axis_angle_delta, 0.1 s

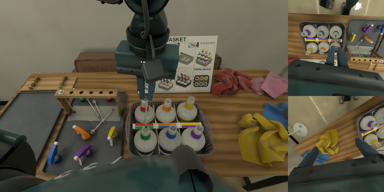R 363 -315 1119, 0 0 -100, 0 100 0, 110. L 322 72 1136, 0 0 -100, -9 100 0, 10. Base. Head 15 48. Camera 105 20 1377, 65 17 -74, 26 -97 0

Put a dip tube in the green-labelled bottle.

right position: 0.0 0.0 0.0
left position: -0.2 0.1 -2.5; rotation: -0.35 -0.21 0.91 0.1; gripper: 0.7
base: 0.0 0.0 0.0
